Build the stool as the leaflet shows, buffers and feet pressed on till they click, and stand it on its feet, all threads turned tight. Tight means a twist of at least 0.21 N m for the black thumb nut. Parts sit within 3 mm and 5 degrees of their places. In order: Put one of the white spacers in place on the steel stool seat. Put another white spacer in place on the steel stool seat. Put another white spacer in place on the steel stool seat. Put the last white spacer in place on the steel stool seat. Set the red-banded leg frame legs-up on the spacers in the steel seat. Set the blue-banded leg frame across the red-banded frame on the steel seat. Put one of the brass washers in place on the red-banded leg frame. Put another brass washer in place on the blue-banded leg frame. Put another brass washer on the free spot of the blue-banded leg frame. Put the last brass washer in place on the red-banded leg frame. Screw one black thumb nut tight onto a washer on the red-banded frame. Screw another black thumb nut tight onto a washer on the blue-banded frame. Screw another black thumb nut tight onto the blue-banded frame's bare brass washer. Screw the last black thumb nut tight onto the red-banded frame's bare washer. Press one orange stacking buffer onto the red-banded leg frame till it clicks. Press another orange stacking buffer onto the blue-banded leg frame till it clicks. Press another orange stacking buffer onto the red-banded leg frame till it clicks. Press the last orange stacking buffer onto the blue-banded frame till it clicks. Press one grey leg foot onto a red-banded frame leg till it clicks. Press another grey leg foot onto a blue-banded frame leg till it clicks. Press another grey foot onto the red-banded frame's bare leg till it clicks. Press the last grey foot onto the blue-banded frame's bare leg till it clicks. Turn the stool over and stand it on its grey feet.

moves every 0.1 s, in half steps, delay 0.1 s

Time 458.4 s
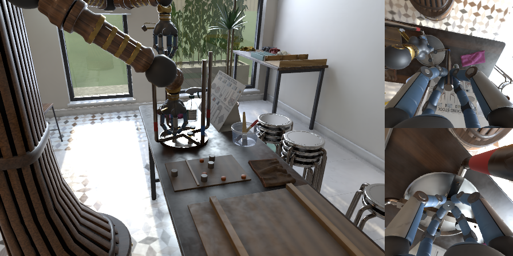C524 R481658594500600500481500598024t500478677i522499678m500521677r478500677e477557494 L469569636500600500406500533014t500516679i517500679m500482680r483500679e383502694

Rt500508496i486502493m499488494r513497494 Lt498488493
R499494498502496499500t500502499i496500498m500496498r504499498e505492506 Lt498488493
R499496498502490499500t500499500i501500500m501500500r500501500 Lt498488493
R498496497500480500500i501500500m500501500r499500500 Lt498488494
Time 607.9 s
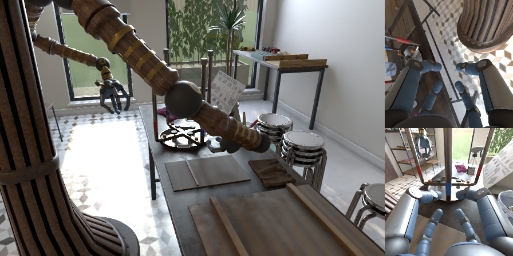C524 R529644553443526578568568527055t500463678i537500679m500537679r463500679e497568449 L402641628537578450413510451055t500537679i538500678m500462679r463500679e281544648

hold
hold
hold
hold
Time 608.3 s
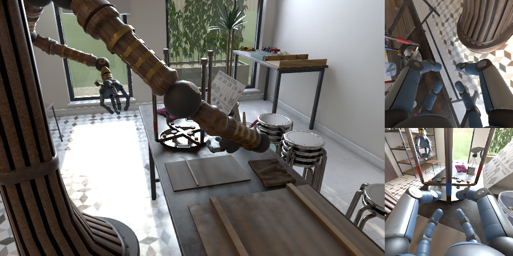C524 R529644553443526578568568527055t500463678i537500679m500537679r463500679e497568449 L401641628537578450413510451055t500537679i538500678m500462679r463500679e281544648

hold
hold
R496498501 L520494503493494500500
R495500504 L544488510484486504500
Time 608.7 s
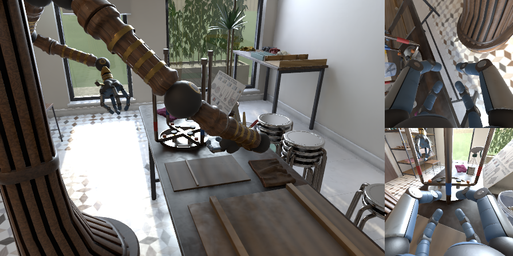C524 R529644553443526578568568527055t500463678i537500679m500537679r463500679e497568449 L402641628537578450413510451055t500537679i538500678m500462679r463500679e282545649

R494502505 L564488518476480508500
R492502506 L580488522469474508500
R490502507 L588490523464472508500
R490502507 L591494523463472510500e580544516
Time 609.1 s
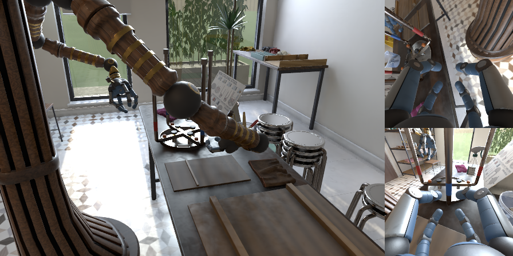C524 R528645554443526578568568527055t500463678i537500679m500537679r463500679e497568449 L416639632541570442421496438055t500537679i538500678m500462679r463500679e291551651

R490502507500502500500 L592500525462474512500e588542516
R490502507 L592506525462476512500e596544510
R490502507 L592514525461476514500e601544504
R490500507 L590520526461478514500e606542500
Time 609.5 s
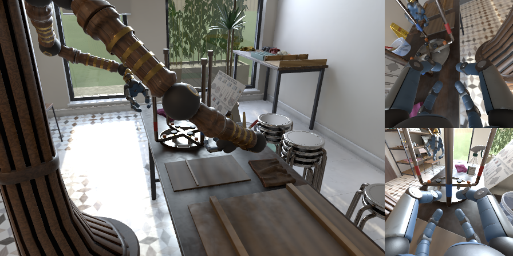C524 R526646556444526579568568526055t500463678i537500679m500537679r463500679e496569449 L437638638548555432436468430055t500537679i538500678m500462679r463500679e311561655

R492500506 L585526525463480514500e609536498
R495500504 L576528524466482515500e610528495
R495500504 L559524517473486510500e594520494
R494500502 L540518511480490507500e570514494
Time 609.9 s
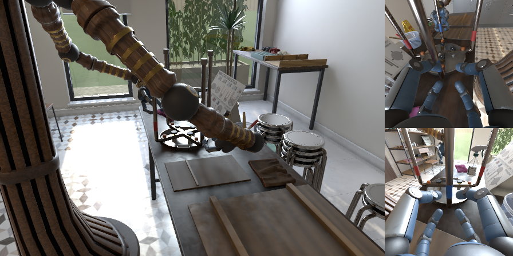C524 R525646558444526579568568526055t500463678i537500679m500537679r463500679e495570449 L458644644553538424453438437055t500537679i538500678m500462679r463500679e340569655

L519508506e538508495
hold
hold
L497500500
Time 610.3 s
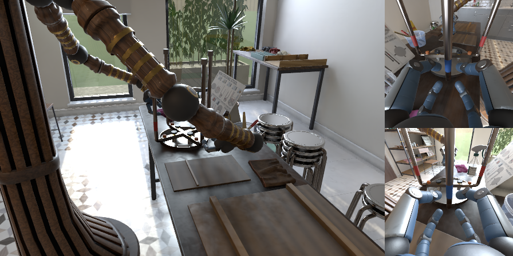C524 R524646558444526579568568526055t500463678i537500679m500537679r463500679e495570449 L462645645555534423456434439055t500537679i538500678m500462679r463500679e344570654

hold
hold
R498498501 L498498501
hold
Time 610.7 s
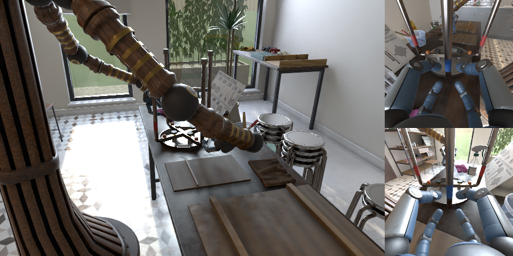C524 R524646558444526579568568526055t500463678i537500679m500537679r463500679e495570449 L462645645555534424456434439055t500537679i538500678m500462679r463500679e344570654

R498498501
hold
hold
hold
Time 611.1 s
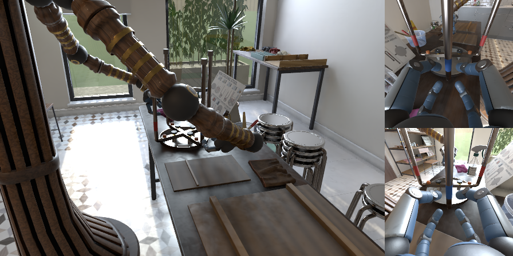C524 R524646558444526579568568526055t500463678i537500679m500537679r463500679e495570449 L462645646555534424456434439055t500537679i538500678m500462679r463500679e344570654

R491502511 L506504488
R482506523 L516508478
R480506524 L518510477
R484506519 L515508479
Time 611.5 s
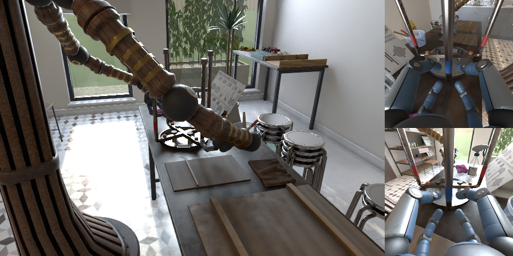C524 R522647562444526578568568526055t500463678i537500679m500537679r463500679e494571451 L464647643555534424456434439055t500537679i538500678m500462679r463500679e345571653

R486506518 L510506480
R486504515 L509504481
R486502515e504500512 L508506484
R488502514 L508506484
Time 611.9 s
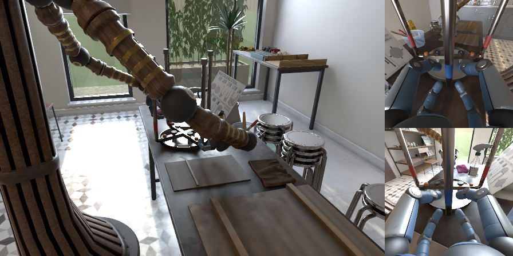C524 R519649566444526579568568526055t500463678i537500679m500537679r463500679e493572453 L467649639555534424456434439055t500537679i538500678m500462679r463500679e347573651

R493500507 L505502489
hold
R499498498
hold
hold
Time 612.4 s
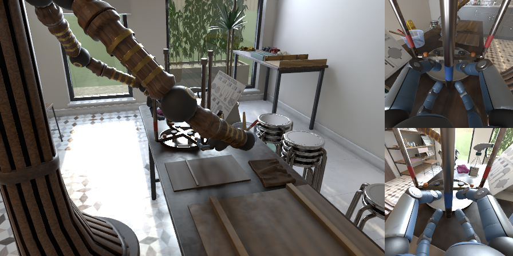C524 R518649567444526579568568526055t500463678i537500679m500537679r463500679e494573453 L468649637555534424456434439055t500537679i538500678m500462679r463500679e348573651

hold
L498498497
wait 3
Rt500505500i495500500m500495500r505500500 L499496498t500495500i496500500m500506500r505500500
R497496500t500510500i489500500m500489500r511500500 Lt500490500i490500500m500511500r511500500
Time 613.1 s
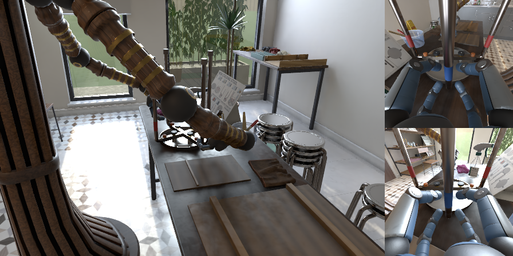C524 R518649567444526579568568526054t500463678i537500679m500537679r463500679e494573453 L468649637555534424456434439055t500537679i538500678m500462679r463500679e348574651

Rt500511500i489500500m500488500r512500500 L500498500t500489500i489500500m500512500r512500500
R499498498t500511500i488500500m500488500r512500500 Lt500488500i489500500m500513500r512500500
Rt500502500i497500499m500497499r503500499 Lt500490500i488500500m500506500r506500500
R499498498500502500500t500506496i489500494m500490494r511500494 Lt500501500i495500500m500506499r500500499
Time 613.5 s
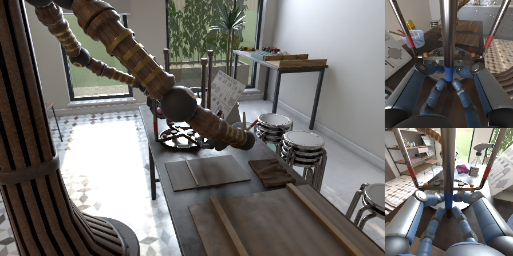C524 R518649567444526578568568526030t500475679i525500679m500524679r475500680e494572453 L469649637555534424456434439029t500524679i526500679m500475680r474500680e348573651

Rt500513492i481500488m500481488r520501488 L499498498t500498498i499500499m500504498r504500498
Rt500514492m499482490 Lt500489495i489500494m500515493r516499493
Rt500515492i481497489m497484491r518503490 Lt500482491i480500488m499523487r524499487
Rt500517490i481494489m495484491r519505489 Lt500483491i479501487m498524486r523498487
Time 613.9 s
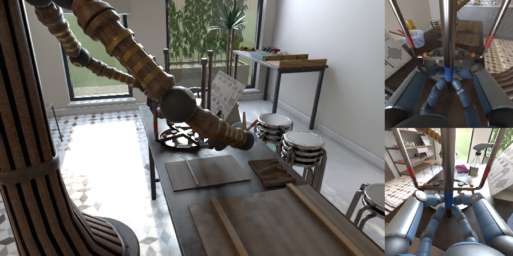C524 R518649567444526579568568526023t500476677i519504675m503518675r480497676e493573453 L469649637555534424456434439024t500522679i522499678m502479679r478502678e348573651

Rt500519488i481492488m494481489r521506487 Lt500482490i477503486m495524485r522496487
Ri481490489 Lt500480488i476506485m493526484r523494486
L497498502t500479487i474507484m492528482r525493485
R500498497i481489489m493482489r520507488
Ri481488489r520508488 L497498502498500501500i475508484r525492485
Lm491527483r524491485
Rt500519488i481486488m492482489r520509487
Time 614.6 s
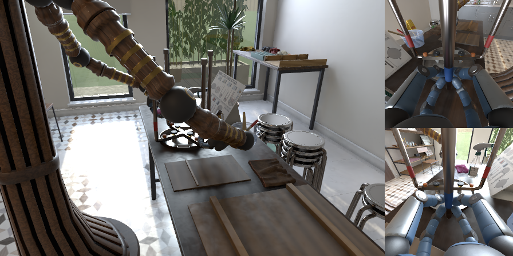C524 R518649567445526579569568526022t500476677i519504675m503518675r481496675e493573452 L469649637554535424457434439019t500521678i519497677m504481677r481504676e348573651

R500496497 L497494502i475510484m490527483r524490486e509494506
R499480498t500520488i482484488m491482489r520510487 L497478502500500497500e498490511
R499460498503500498500 L497458502502500496500
R498442497509498489500i482482488m490482489r521510487 L496442501506500488500t501479487i475512484m489528483r525489485
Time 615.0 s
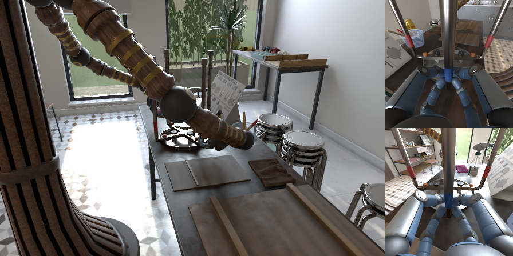C524 R518648568445527579569568525022t500477677i518504675m503518675r481497675e493572451 L469648637555535424457434439019t500520678i519497677m504481677r481504677e347572652

R495438494516498481500e496490464 L493434500512500479500
R496440495520500476500t501520487i482480488r521512486e490496465 L492438499515500472500t501479487i475514484m489528482r525488485
R499446496522500472500e483502470 L494448502518500470500
R499448496523498471500e481506474 L496452501518502467500t501479487i475515483r525487484
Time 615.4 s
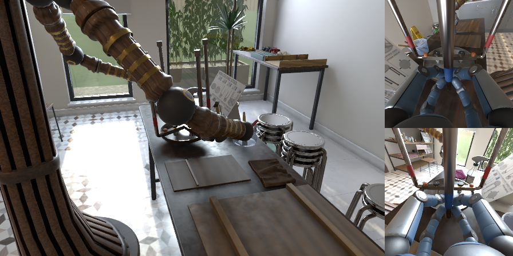C524 R518636568449526582579553532022t500477677i518504675m503518675r481496675e490571439 L468635637560535428448449432019t500520678i519497677m503481678r481504677e334572652

R502446496525498470500t501520487m490483489r521513486e481508477 L497448502518502467500
R500442497525498470500t501519488m489483489r521514486e481506477 L497440502520500466500t501479487i475516483m488528482r525486484
R500436497523500471500e479506478 L496434501520500466500
R499432496523500471500e479506481 L496434501519500469500t501478487i476517483m487528482r526484484
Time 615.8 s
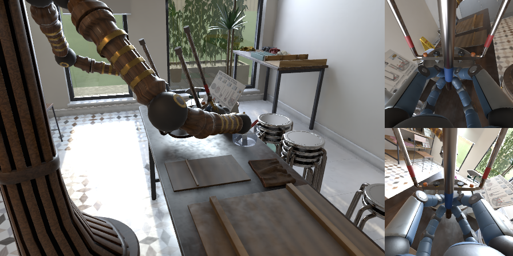C524 R518626568453524585587530539022t500477677i518504675m503518675r481496675e486572434 L469626637567532433439472426020t500520678i519497677m503481678r481504677e328574648

R500432497523498471500e482506486 L496432501519500469500t501478487i476518483
R502434499522498469500t501520487m488483489r521515486e485508489 L497434502518502467500t501478486
R502434499522498469500e484510492 L497436502518502467500
R502436496523498471500e482510496 L497438500521500468500t501478486m486527482r526482484
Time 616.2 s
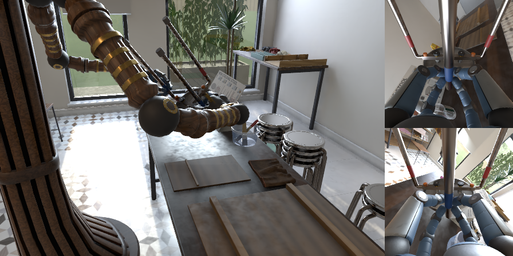C524 R519613568459520589591502542022t500477677i518504675m503518675r481496675e481573429 L469613637574526438436499424020t500521678i519498677m503481678r481504677e321576644

R502440496523498471500t501520487i483481489m486483489r521516486e483512500 L496440501521500468500t501478486m485527482
R500442497523498471500e485514503 L496442501518502467500t501478486i476518483
R502448499523498471500e487514507 L497448502518502467500t501477486r526481483
R503450498523498471500t501521487r522517486e487514509 L498450501521500468500t501477485
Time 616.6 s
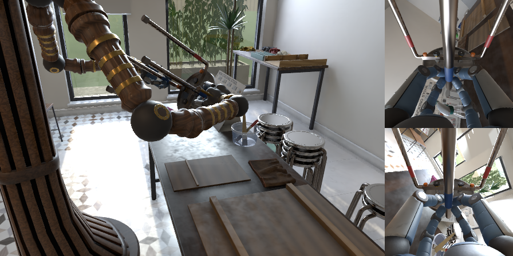C524 R519600568462514591588474541022t500476677i518504675m503518675r481496675e476576427 L469600637579518442439526426020t500521679i519498677m503481678r481504677e317580638

R503450498523498471500e487514512 L498452501521500468500t502477485m484527481
R502452499523500471500t501521486i483481489m485483489r522518485e488514514 L497454502519502469500t502477485
R502454499522500469500 L496454501519502469500t502477485
R502454496522498469500t501521486m484483489r521519485 L497456500521502468500t502477485m483527482e516520478
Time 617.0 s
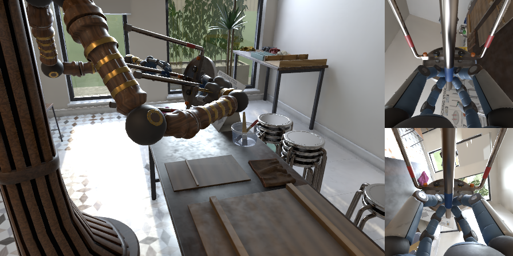C524 R520591569464507593579448534022t500476677i518504675m503518675r481496675e472579429 L470590637583509444448552432020t500521678i519498677m503481677r481504677e317585631

R500456497523498471500 L498458501521500468500t502477485e519518482
R503460498523500471500 L498462501521500470500t502477485
R502462499522498472500 L497462500521502470500t502477485i477517484m482527482
R502464499521498470500t501522486m483483489r521519486e502508523 L497464500521502468500t502476485
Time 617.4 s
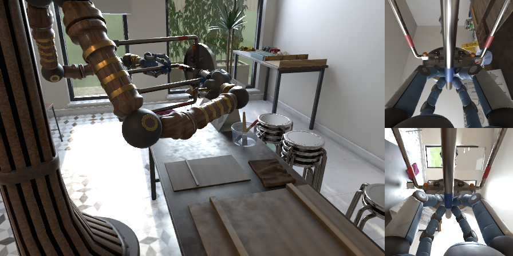C524 R521581569464498593561424522022t500476677i518504675m503518675r481496675e469584433 L470581637584498445465575444020t500521679i519498677m503482677r481504677e321590624

R502468499522500469500e502508523 L498468501521502468500t502476485
R502470499523500471500e502508523 L498472501522502469500t502476485
R502474499523498471500t501522485i484481489e506508525 L498476501521500470500t502476485m481526482
R502474499521498470500e508506524 L497476500521500470500t502476485
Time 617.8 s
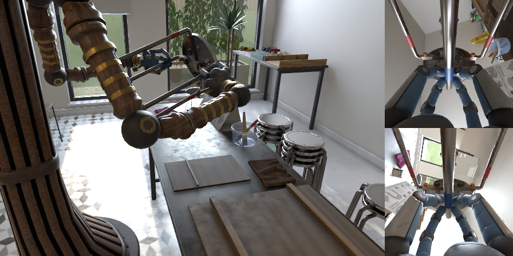C524 R521575569462491592542410508022t500476677i518504675m503518675r481496675e468587438 L471575638582488444485590459020t500521679i519498677m503482677r481504677e327593619

R502474499521500470500e509504523 L497476500522502469500t502476485
R502476499522500469500e509502523 L497478500522502469500t502476484
R502478499522500469500t501523485e512502523 L498480501521500470500t502476484
R502480499522500472500e514500522 L498480501521502470500t502476484
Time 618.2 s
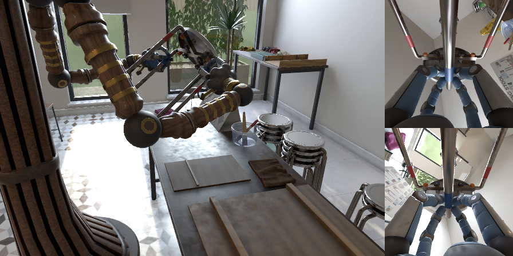C524 R522571570459485590522403494022t500476677i518503675m503518675r481496675e468588442 L471571638579480442504596473020t500521679i519498677m503482677r481504677e331595618

R500480497522498472500e515498521 L498482501522502469500t502476484
R500484497522500469500e517498520 L498484501522500469500t502476484
R499488498522500469500t501523485e517498520 L496488501522500472500t502476484i476517483
R499492498521500470500t501523485e517496520 L496494501522502472500t502476484
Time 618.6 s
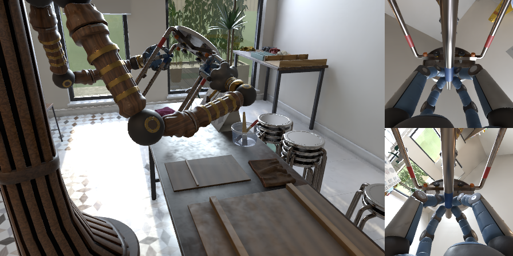C524 R522568570454479586497403475022t500476677i519503675m503518675r481496675e470589448 L471568638573472437529595491020t500521678i519498677m503482677r481504677e337595619

R499494498521500470500t501523485e517494520 L498498501522502469500t502476484
R500500497522500469500t501523485i483481489 L498502501522500469500t502476484r525481484
R500504497522500469500t501523485 L498504501523500471500t502475484
R500510497521500470500t501523485e520492518 L498510501523500471500t502475484
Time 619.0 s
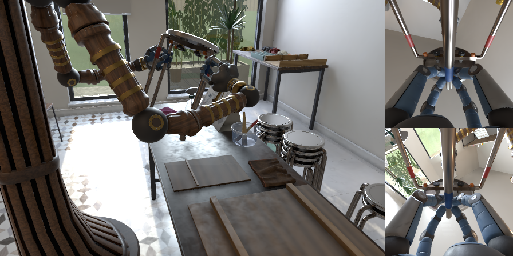C524 R522568570449476583478411461022t500476677i519503675m503518675r481496675e472588451 L471568638566467433548587505020t500521678i519498677m503482677r481504677e341594622

R499516498521502470500t501523485e522490516 L498516501522500472500t502475484
R499526498520502473500t501523485e520492520 L497528500521500475500t502475484
R499538498517500476500t501523485e518492522 L496538501518502477500t502475484
R499544498510500483500t501523485e516494518 L497544500514502485500t503475484
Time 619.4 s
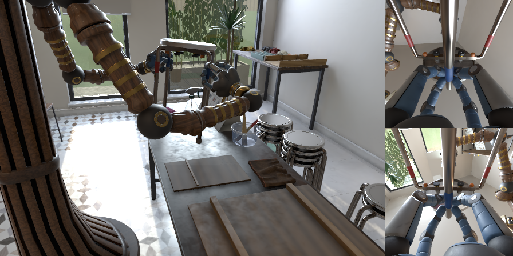C524 R523573570444474579460425447022t500476677i519503675m503518675r481496675e475587455 L472573638559465427566573519020t500521678i519498677m503482677r481504677e347592625

R500540497504500492500t501523485e511496512 L497542500508500494500t503475484
R498522497t501523485e507498507 L496524501t503475484
Rt501523485e505496504 Lt503475484
R498494497t501523484 Lt503475484i475517483
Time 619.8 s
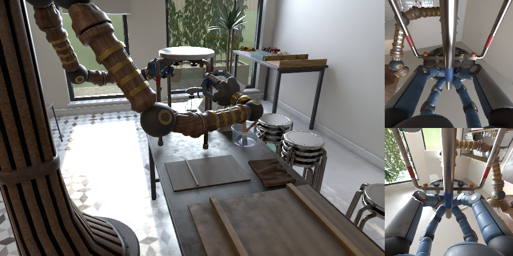C524 R523582570442474577455432442022t500476677i519503675m503518675r481496675e477587458 L472582638556465425571566522019t500521678i519498677m503482677r481504677e350591627

R499494496500502500500t501523485 Lt503475483
Rt501523485 L497496500t503475483
R500498497t501522485 L497500500t503475483
R500502497t501522485 L497504500t503475483
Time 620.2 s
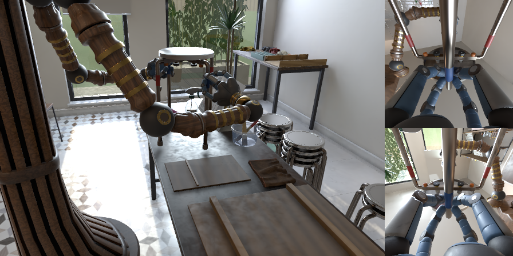C524 R523582570442474577455432443022t500477677i519503675m503518675r481496675e476587459 L471582638556465425571566522019t500521678i519498677m503482677r481504677e350591627

R498504497t501522485 L497504500t503475483
R498504497t501522485 L496504501t503475483
R498504497t501522485 L496506501t503475483
R499504498t501522485 L496506501t503475483
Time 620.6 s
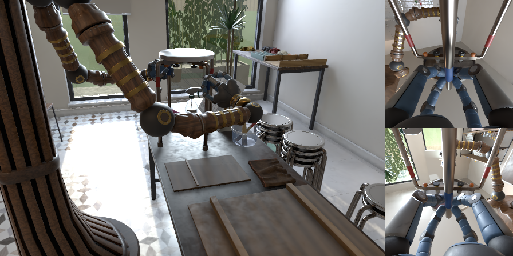C524 R523584570442474577455432442022t500477676i519503675m503518675r481496675e476587459 L472584638556465425571566522019t500521678i519498677m503482677r481504677e351591627

R499502498t501522485m482483489 L496502501t503475483
Rt501522486 Lt503475483
Rt501522486 Lt503475483
Rt501522486 L497498500t503475483
R497494500500500500500t501522486 L499494498500500500500t503475483
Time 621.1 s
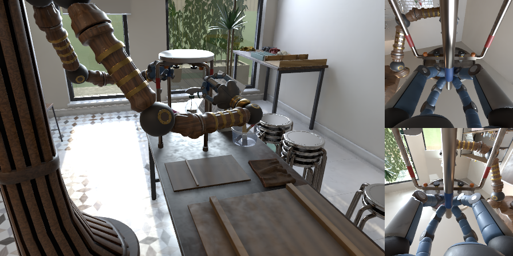C524 R522585570442473577455432442022t500477676i519504675m503518675r481497675e476587460 L471585638556465425572566522019t500521678i519498677m503481677r481504677e351591627

Rt501522486 Lt503475483
Rt501522485 Lt503475483
Rt501522485 Lt503475483i475517482
Rt502522485 Lt503475483
R496494498500500500500t502522485 L498494497500500500500t503475483
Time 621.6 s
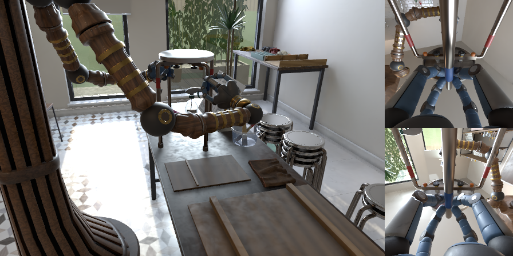C524 R523585570442473577455432442022t500477676i519504675m503518675r481496675e476587460 L472585638556464425572566522019t500521678i519498677m503481677r481504677e351591627

Rt502522485 Lt503475483
Rt502522486 Lt503475483
Rt502522486 Lt503475484
R497498500t501514492i488492494m493489494r514508492 L496498498t502484491i483507490m492518490r517492491
Rt500502499i498498499m498498499r502502499 Lt500497499i497502499m498503499r503498499
